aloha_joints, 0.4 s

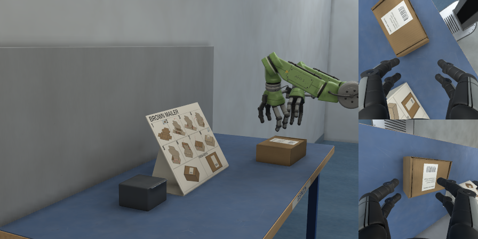R joints 8 -20 76 56 98 -154 -25, 465 -128 1006, -5 50 -86, -8 86 51, 79, tips 19 -48 146, 18 47 147, -18 47 147, -18 -48 147. L joints 9 -30 90 56 83 -154 31, 460 187 1033, 5 -28 -96, -84 51 -20, 79, tips 18 48 146, 18 -47 147, -18 -47 147, -18 47 146. Torso joints 781. Base. Camera -115 1922 1350, 50 -85 -17, -86 -51 0
[0.164, -0.524, 1.579, 0.981, 1.457, -2.682, 0.546, 0.63, 0.018, 0.048, 0.146, 0.018, -0.047, 0.147, -0.018, -0.047, 0.147, -0.018, 0.047, 0.146, 0.143, -0.354, 1.330, 0.969, 1.718, -2.693, -0.432, 0.63, 0.019, -0.048, 0.146, 0.018, 0.047, 0.147, -0.018, 0.047, 0.147, -0.018, -0.048, 0.147, 0.781, 0.000, 0.000, 0.000]

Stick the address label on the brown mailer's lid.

[0.164, -0.518, 1.549, 0.999, 1.443, -2.668, 0.531, 0.63, 0.018, 0.048, 0.146, 0.018, -0.047, 0.147, -0.018, -0.048, 0.147, -0.018, 0.048, 0.146, 0.280, -0.427, 1.520, 0.824, 1.772, -2.796, -0.475, 0.63, 0.019, -0.048, 0.146, 0.018, 0.048, 0.147, -0.018, 0.048, 0.147, -0.018, -0.047, 0.147, 0.787, 0.000, 0.000, 0.000]
